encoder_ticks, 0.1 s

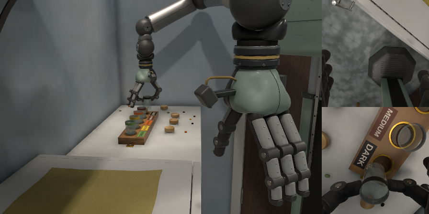R joints 67 105 -92 104 -64 0 86, 268 -616 78, 0 0 -100, 100 5 0, 30, tips 0 -26 129, 23 78 145, 0 22 130, -23 78 145. L joints 107 47 -114 124 -74 4 -105, 433 219 169, 0 0 -100, 0 -100 0, 126, tips 0 76 145, 23 -74 147, 0 -74 147, -23 -74 147. Torso joints 735. Base. Camera 711 522 360, -40 -88 -25, -91 41 -2
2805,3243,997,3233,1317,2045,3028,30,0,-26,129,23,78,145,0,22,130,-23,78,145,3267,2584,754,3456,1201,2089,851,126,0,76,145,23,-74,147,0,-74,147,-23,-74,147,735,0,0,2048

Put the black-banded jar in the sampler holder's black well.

2806,3220,1010,3223,1304,2043,3042,15,0,-18,126,23,78,145,0,11,125,-23,78,145,3268,2584,754,3458,1201,2089,852,126,0,76,145,23,-74,147,0,-74,147,-23,-74,147,735,0,0,2048
